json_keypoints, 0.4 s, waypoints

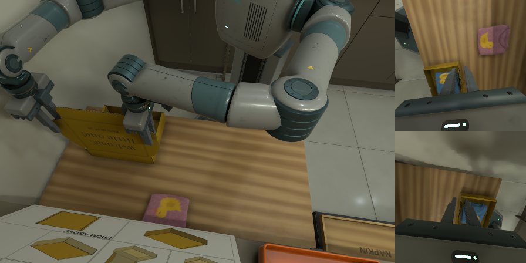R 784 -254 222, 0 0 -100, -86 -52 0, 26. L 628 5 222, 0 0 -100, 86 52 0, 24. Base. Camera 814 342 835, -41 -33 -85, -63 77 1
{"right": {"points": [784.1, -254.4, 342.2, 803.3, -242.3, 222.2, 764.2, -265.9, 222.2]}, "left": {"points": [627.9, 4.6, 341.9, 647.3, 16.1, 222.0, 609.2, -6.9, 221.9]}, "base": [0.0, 0.0, 0.000]}

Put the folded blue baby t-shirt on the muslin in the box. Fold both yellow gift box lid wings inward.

{"right": {"points": [784.5, -254.5, 342.7, 800.3, -244.5, 222.7, 768.0, -263.9, 222.7]}, "left": {"points": [627.5, 4.3, 342.0, 643.5, 13.8, 222.1, 612.2, -5.1, 221.9]}, "base": [0.1, 0.0, 0.000]}
